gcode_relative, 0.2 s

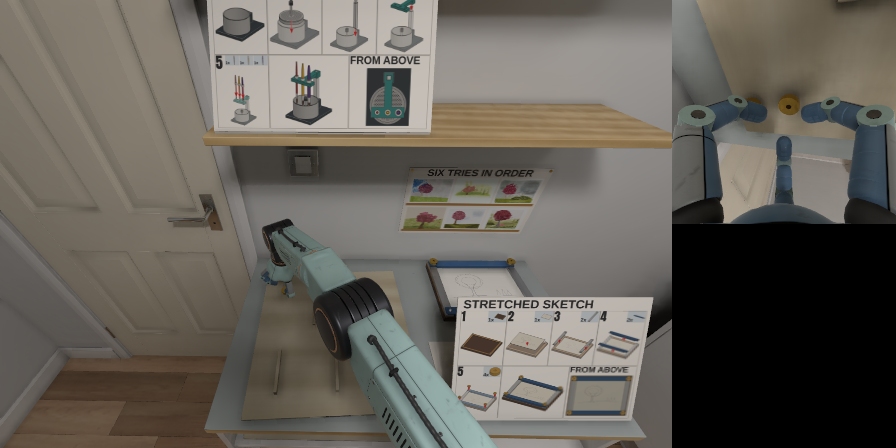R 644 382 45, 17 10 -98, -85 52 -9, 39, tips 0 -28 133, 24 14 132, -24 14 133. Base. Camera 56 211 771, 78 1 -63, 1 -100 0

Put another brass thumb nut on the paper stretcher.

G4 P0
